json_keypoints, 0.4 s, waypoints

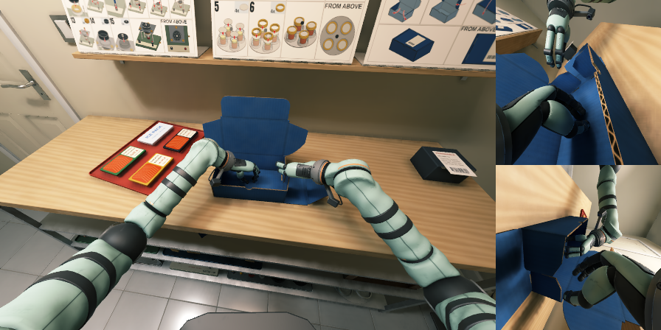R 538 -132 96, 81 5 -59, 3 99 12, 30, tips 12 18 104, 19 61 105, 3 60 105. L 547 -11 17, 5 -19 -98, -24 95 -20, 12, tips 12 -29 104, 18 -53 106, 3 -53 105. Base. Head 0 39. Camera 140 0 513, 70 -1 -71, -1 -100 0
{"right": {"points": [441.3, -138.0, 167.4, 537.2, -157.0, 93.5, 538.7, -107.5, 99.5], "thumb": [12.4, 18.0, 104.1], "index": [18.9, 60.7, 105.3], "middle": [3.1, 60.4, 105.1]}, "left": {"points": [541.0, 12.5, 134.4, 543.3, 4.2, 13.7, 550.9, -25.8, 20.0], "thumb": [12.2, -28.7, 103.6], "index": [17.6, -52.7, 105.6], "middle": [3.3, -52.9, 105.1]}, "base": [0.0, 0.0, 0.000], "head": [-0.007, 0.673]}

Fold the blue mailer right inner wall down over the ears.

{"right": {"points": [448.7, -190.2, 220.6, 523.8, -196.5, 123.6, 527.8, -146.2, 137.6], "thumb": [12.3, 16.6, 104.0], "index": [18.0, 61.7, 105.5], "middle": [3.1, 61.3, 105.0]}, "left": {"points": [540.9, 11.2, 125.0, 542.5, 5.8, 3.6, 551.7, -30.6, 11.4], "thumb": [13.2, -21.7, 105.6], "index": [17.5, -51.2, 105.2], "middle": [3.3, -52.0, 104.7]}, "base": [0.0, 0.8, 0.000], "head": [-0.007, 0.674]}
